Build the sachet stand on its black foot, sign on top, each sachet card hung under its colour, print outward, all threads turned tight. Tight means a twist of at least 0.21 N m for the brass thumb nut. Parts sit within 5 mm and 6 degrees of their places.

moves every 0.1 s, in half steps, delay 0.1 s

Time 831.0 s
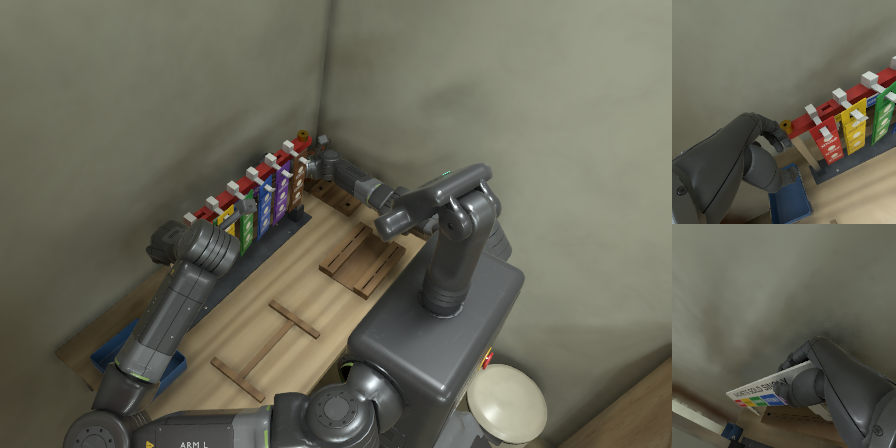C548 R476744508440500420420495560000t516538624i521554626m503552625r488550621l473550609e570731472 L454699409502598521580511441030t515476625i524430625m506430625r490460566l478461559e442696323

R515422517 L517430586e501430590
R512416514t500520492m501496498r500499500 L514434587500500497500e512444593
R510410510 L512436588
R506406505 L510436589502500497500
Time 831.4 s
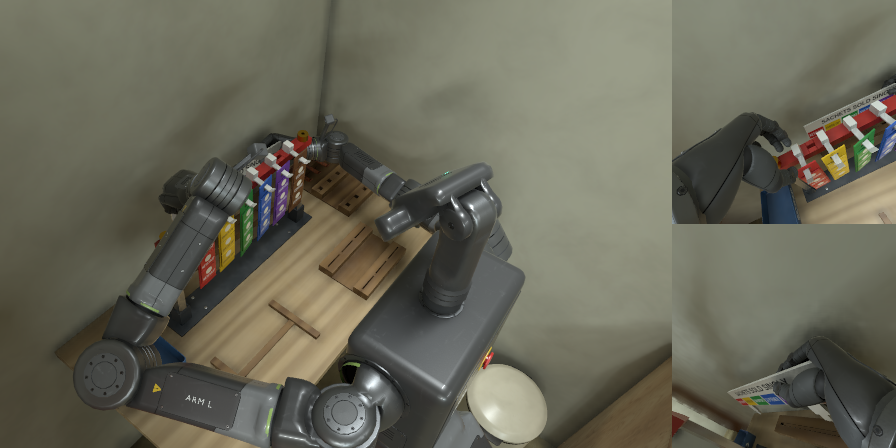C548 R479728511440499420420496560000t516538624i521554626m504552625r488550622l473550609e577727476 L457686427504598520580509441030t515476625i524430625m506430625r490460566l478461559e444683342

R503402500 L511436590
R501400498 L510438589501500498500e536434574
R500400497 L511438590501500498500e542410560
R500398497 L510436589501500498500e549408558
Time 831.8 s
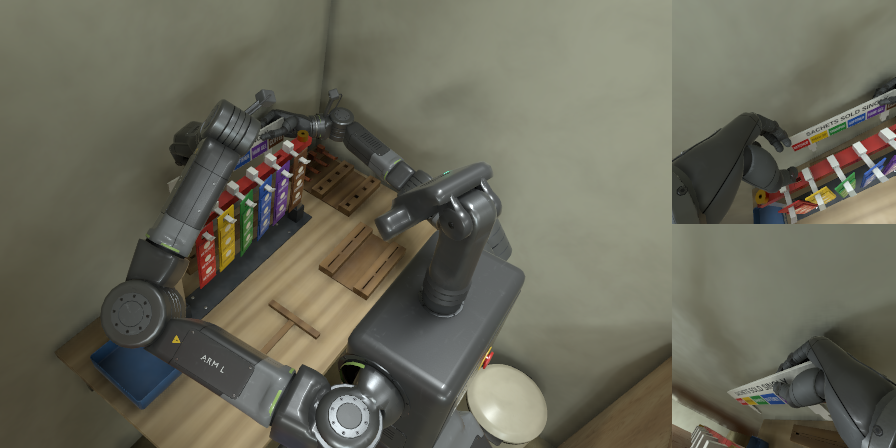C548 R479709512440499420420496560000t516538624i521554626m504552625r488550622l473550609e581722480 L460674446506598519580507441030t515476625i524430625m506430625r490460566l478461559e452669358

R502402491 L509434586501498498500e562426566
R501406483 L510436589e577438577
R501418470 L508458577501500498500e570448560
R500428454 L506490558e551464539
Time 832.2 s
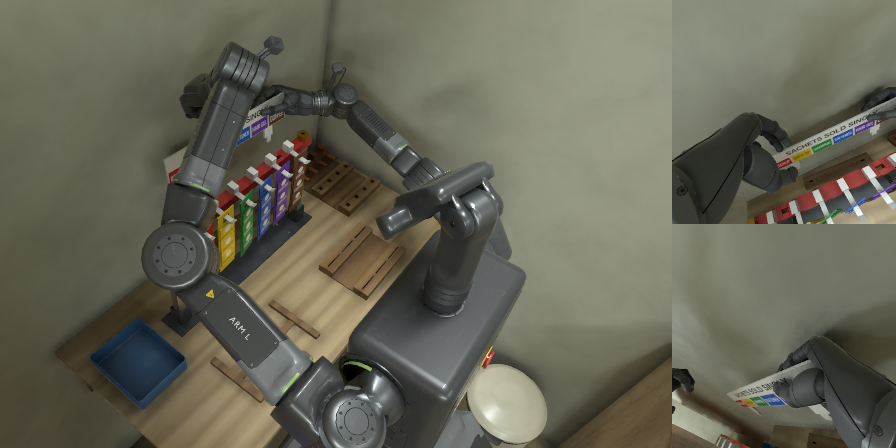C548 R479690509440499420420496560000t516538624i521554626m504552625r488550622l473550609e583716483 L462663464508598519580505441030t515476625i524430625m506430625r490460566l478461559e466655371

R498440440 L501506528e522488514
R497452429 L498506509e508498506
R497460429 L497500498503500500500
R500462434
